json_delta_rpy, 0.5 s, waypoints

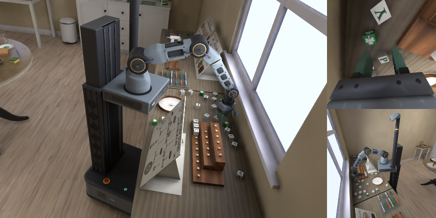R 550 202 72, -1 0 -100, -60 -80 1, 44. Base. Camera 568 -1042 959, -25 76 -60, 92 38 10

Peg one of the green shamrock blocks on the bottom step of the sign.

{"arm": {"position": {"x": 33.1, "y": 4.1, "z": -39.3}, "rotation": {"roll": 0.1, "pitch": -0.2, "yaw": 0.5}}}
